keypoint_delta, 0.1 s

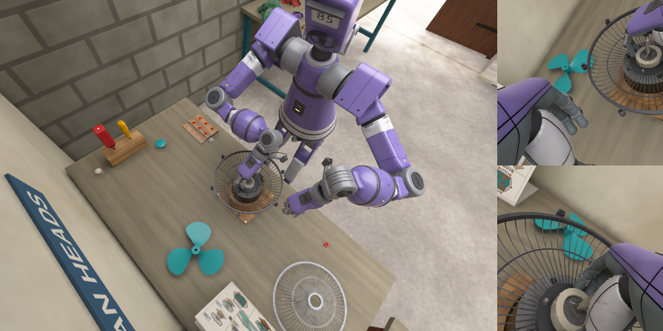R 67 883 441, 0 100 0, -77 0 -64, 50, tips 15 14 124, 24 80 126, 6 78 125, -10 42 56. L 233 755 284, 25 97 6, 95 -26 20, 46, tips 15 -16 124, 24 -77 126, 6 -77 126, -10 -40 66. Base. Camera 1040, 7 86 50, 100 -8 0

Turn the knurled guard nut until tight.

R500500499478500522521500478t500497500i500503500m500503500r500500500 L500500500504499501496501499t500500500i500500500m500500500r500500499
